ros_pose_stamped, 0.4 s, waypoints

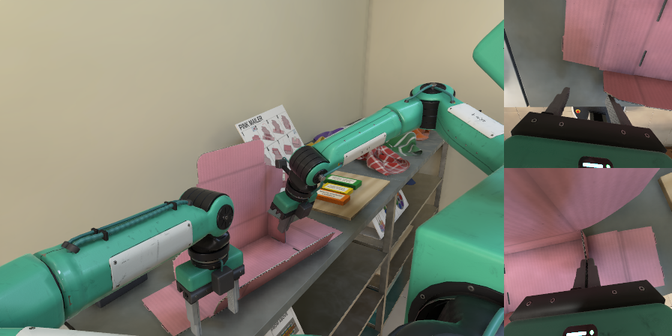R 594 -110 52, 41 0 -91, -1 -100 0, 2. L 455 203 47, -1 0 -100, 1 -100 0, 70. Base. Camera 19 464 501, 73 -60 -33, -65 -76 -4
right_pose: {position: {x: 0.5938, y: -0.1101, z: 0.0524}, orientation: {x: 0.978, y: -0.003, z: 0.207, w: 0.001}}
right_gripper: {position: 0.0021}
left_pose: {position: {x: 0.4554, y: 0.2033, z: 0.0467}, orientation: {x: 1.000, y: 0.006, z: -0.003, w: 0.000}}
left_gripper: {position: 0.0702}
base: {forward: 0.0000, left: 0.0000, turn_left: 0.000}

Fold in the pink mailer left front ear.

right_pose: {position: {x: 0.5937, y: -0.1104, z: 0.0406}, orientation: {x: 0.980, y: 0.000, z: 0.201, w: 0.001}}
right_gripper: {position: 0.0001}
left_pose: {position: {x: 0.5119, y: 0.1860, z: 0.0682}, orientation: {x: 1.000, y: 0.006, z: -0.002, w: 0.000}}
base: {forward: 0.0000, left: 0.0001, turn_left: 0.000}
